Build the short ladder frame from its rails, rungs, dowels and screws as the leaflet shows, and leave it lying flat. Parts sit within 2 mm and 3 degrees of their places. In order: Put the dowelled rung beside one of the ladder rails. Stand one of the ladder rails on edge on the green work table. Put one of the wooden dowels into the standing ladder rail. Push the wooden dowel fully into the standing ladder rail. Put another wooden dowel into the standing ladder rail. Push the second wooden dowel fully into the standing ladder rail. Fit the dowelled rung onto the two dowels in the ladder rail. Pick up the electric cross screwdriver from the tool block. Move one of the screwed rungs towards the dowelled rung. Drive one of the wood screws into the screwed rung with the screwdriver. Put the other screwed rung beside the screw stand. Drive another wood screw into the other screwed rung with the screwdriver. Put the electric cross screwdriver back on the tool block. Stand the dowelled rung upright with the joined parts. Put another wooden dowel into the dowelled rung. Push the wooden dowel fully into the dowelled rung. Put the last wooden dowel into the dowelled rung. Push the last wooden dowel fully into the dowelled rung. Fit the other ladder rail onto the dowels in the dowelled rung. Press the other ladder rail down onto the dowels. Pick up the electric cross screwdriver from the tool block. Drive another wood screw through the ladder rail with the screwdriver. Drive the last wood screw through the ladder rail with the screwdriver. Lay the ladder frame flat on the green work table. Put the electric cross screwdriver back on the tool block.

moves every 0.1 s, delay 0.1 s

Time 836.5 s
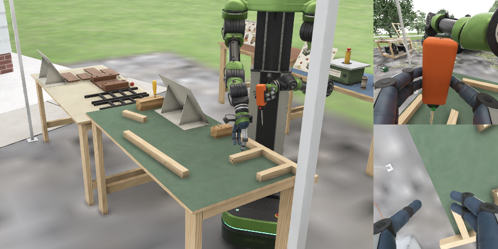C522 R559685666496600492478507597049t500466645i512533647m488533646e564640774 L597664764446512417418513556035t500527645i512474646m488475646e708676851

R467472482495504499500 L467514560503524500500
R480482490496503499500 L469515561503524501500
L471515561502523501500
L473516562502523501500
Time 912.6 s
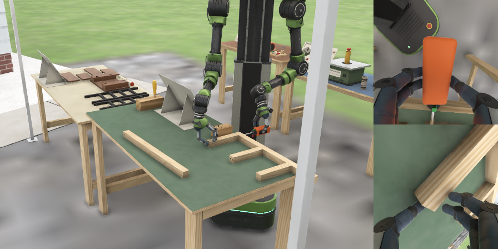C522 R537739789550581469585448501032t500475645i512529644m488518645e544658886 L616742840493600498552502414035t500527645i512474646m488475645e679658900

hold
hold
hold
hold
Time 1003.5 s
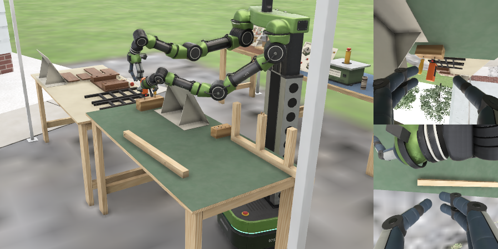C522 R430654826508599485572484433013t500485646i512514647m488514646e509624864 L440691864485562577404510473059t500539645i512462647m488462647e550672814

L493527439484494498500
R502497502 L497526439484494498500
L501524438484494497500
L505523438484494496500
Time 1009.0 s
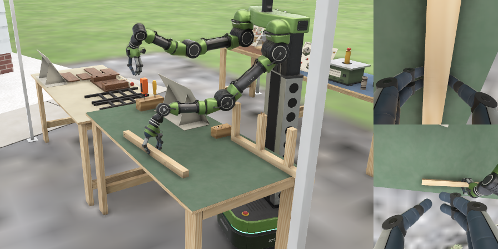C522 R429649828507599486573485433013t500485646i512514647m488514646e508622864 L457742763500600500419500441033t500525646i512475647m488476647e556677791

Lt500473488i500521492m500522491
Lt500464481i500529488m500530487
hold
R503499502 Li500529488m500530487
hold
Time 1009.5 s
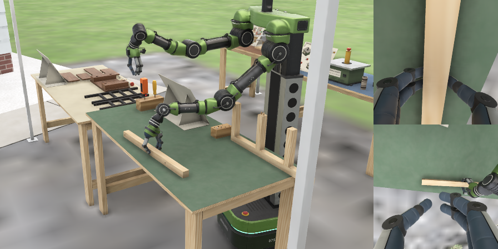C522 R429649828507599486573485433013t500485646i512514647m488514646e508622864 L457742763500600500419500441029t500522644i512476646m488477647e556677791

hold
hold
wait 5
L502487501
L502476501
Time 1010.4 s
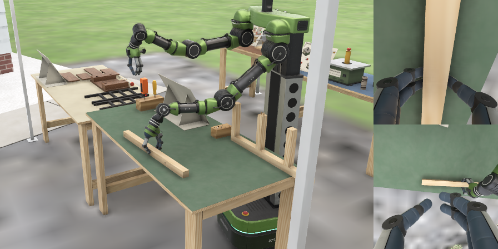C522 R429650828507599486573485433013t500485646i512514647m488514646e508623864 L457742763500600500419500441029t500522644i512476646m488477647e556678791

L501466501
L501465501
L501474501
hold
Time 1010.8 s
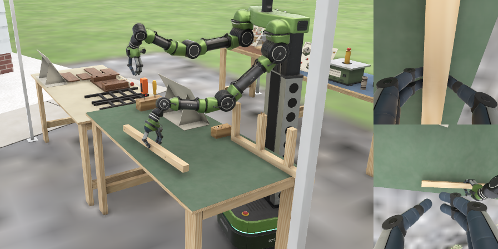C522 R429649828507599486573485433013t500485646i512514647m488514646e508623864 L457731763499600500419500441029t500522644i512476646m488477647e557678792

hold
hold
hold
hold
L502497501499500500500
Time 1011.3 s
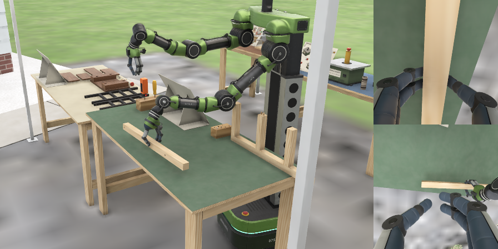C522 R429649828507599486573485433013t500485646i512514647m488514646e508623864 L457730763500600500419500441029t500522644i512476646m488477647e556678791

L499492500
L493482500499500501500
L484468500498501503500
L478455500497501504500
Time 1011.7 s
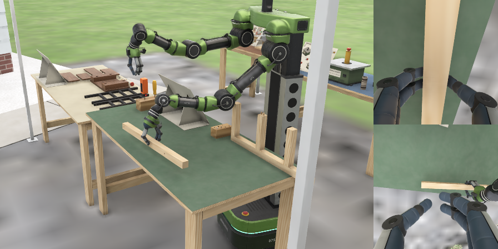C522 R429650828507599486573485433013t500485646i512514647m488514646e508623864 L454726762499600499419498441029t500522644i512476646m488477647e554676791

L474447500496501505500
L472442499496500506500
L471440499496500507500
L471439498495500508500
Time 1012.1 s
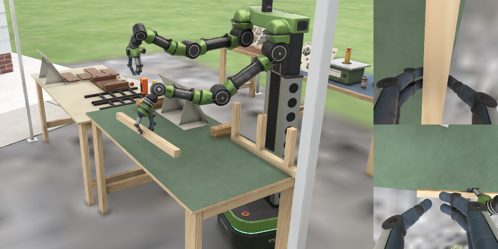C522 R429649828507599486573485433013t500485646i512514647m488514646e508623864 L444708762492600494419490442029t500522644i512476646m488477647e548667791

L471440499495500508500
L471442499495500509500t500467483i500530487
L474446499496499509500
L479454499496499508500
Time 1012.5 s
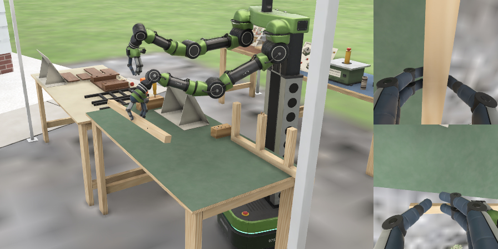C522 R429649828507599486573485433013t500485646i512514647m488514646e508623864 L433688761483598489421479443029t500522644i512477646m488477647e541657792

L486467499497499506500
L493481500
hold
hold
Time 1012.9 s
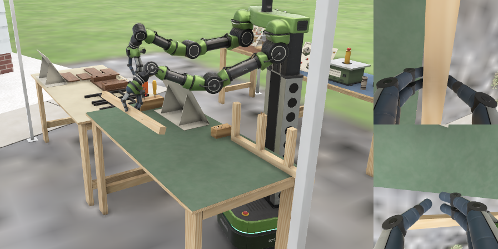C522 R429649828507599486573485433013t500485646i512514647m488514646e508623864 L429680760478597486422474443029t500522644i512476646m488477647e539653792

hold
hold
hold
L503498501
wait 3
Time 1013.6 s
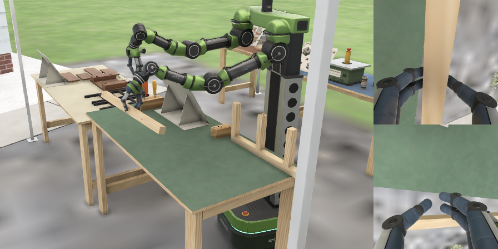C522 R429650828507599486573485433013t500485646i512514647m488514646e508623864 L429681760478596486422474443029t500522644i512476646m488477647e539653792

hold
B495501500
B486503500
B475506500
B465509500
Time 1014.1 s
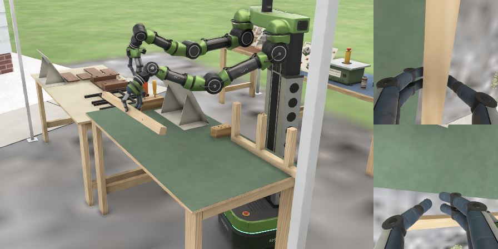C522 R431650828508599486573485433013t500485646i512514647m488514646e514623865 L432682760478597486422474443029t500522644i512476646m488477647e544654792

B455511500
B447512500
B441514500
B437515499
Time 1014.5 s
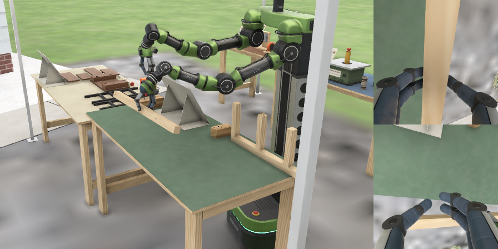C522 R452649830507599486573485433013t500485646i512514647m488514646e535623866 L453680762478596486422474443029t500522644i512476646m488477647e566654794

B434516499
B432516500
Lt500467484m500531486 B431516500
B433516500
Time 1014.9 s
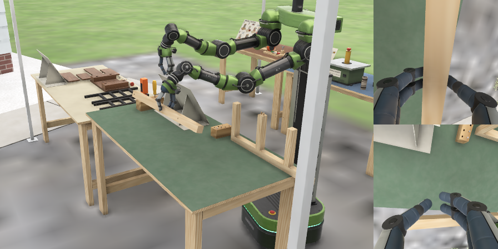C522 R480650832507599486573485433013t500485646i512514647m488514646e564623869 L481681764478596486422474443029t500522644i512476646m488477647e594653796

B437515500
B442514500
B448512500
B456510500
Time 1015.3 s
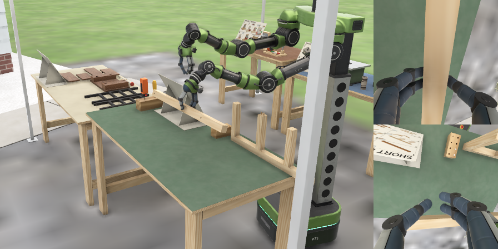C522 R508649834507599486573485433013t500485646i512514647m488514646e589622870 L508680766478596486422474443029t500522644i512477646m488477647e620653798

B465508500
B475506499
B485504499
B495504500
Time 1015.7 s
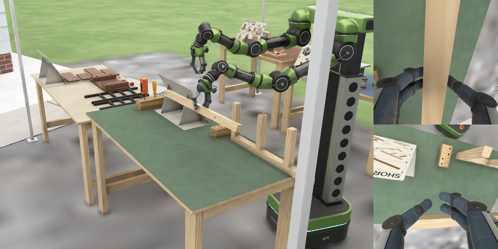C522 R521649835507599486573486433013t500485646i512514647m488514646e601622871 L522680767477596486422473443029t500522644i512477646m488477647e631653799

B501511501
B504524500
B506538500
B507549500
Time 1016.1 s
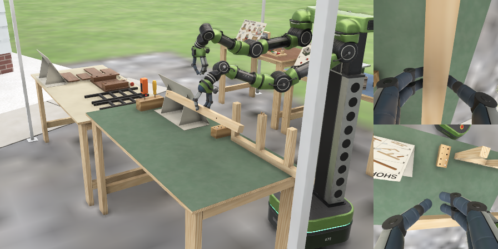C522 R521650831508599485573484433013t500485646i512514647m488514646e603622863 L522681763478596485422474443029t500522644i512477646m488477647e633653790

B508557501
B508560501
B508559501
B508554501
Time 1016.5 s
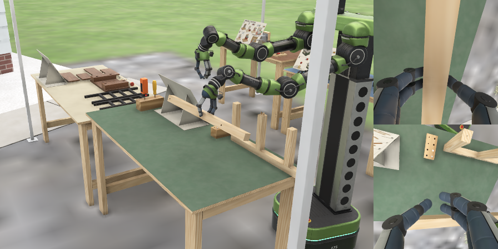C522 R527649804507599486573486433013t500485646i512514647m488514646e607623838 L527681736478596486422474443029t500522644i512477646m488477647e637653766

B507545500
B505533500
B502519500
hold
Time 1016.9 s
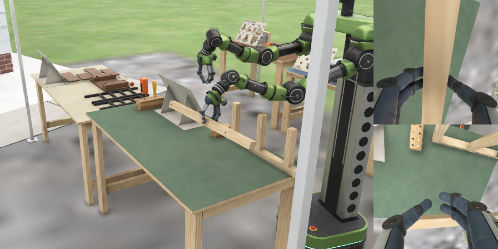C522 R529650786507599487573486433013t500485646i512514647m488514646e609623824 L530681718478597486422474443029t500522644i512477646m488477647e639653751

hold
hold
hold
hold
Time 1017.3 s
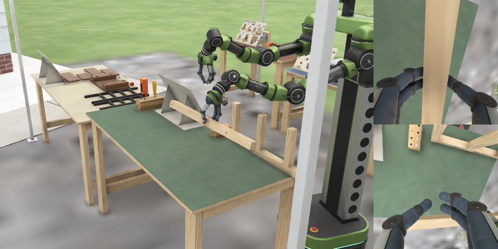C522 R529649788507599486573485433013t500485646i512514647m488514646e609623824 L530680720478596486422474443029t500522644i512477646m488477647e639653751

L503499497500500500500
hold
hold
hold
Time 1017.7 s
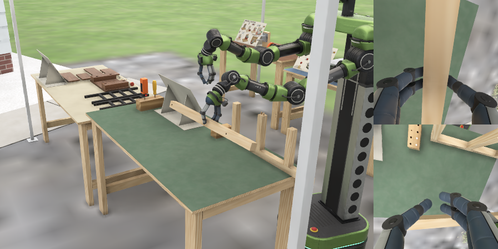C522 R529650786507599486573485433013t500485646i512514647m488514646e609623823 L530681718478596486422474443029t500522644i512477646m488477647e640653751

L501497502
hold
Lt500468485
R502499501499500501500
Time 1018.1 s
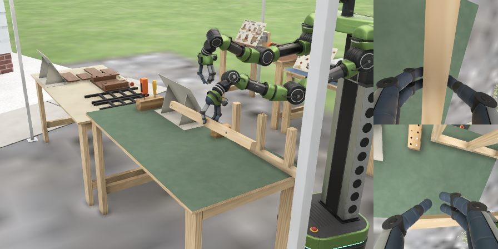C522 R529650787507599486573485433013t500485646i512514647m488514646e609623823 L530681719478596486422474443029t500522644i512477646m488477647e639653751

R494500503493498504500
R485501507485496508500
R479501513475493514500
R479500518467492519500 L502498502
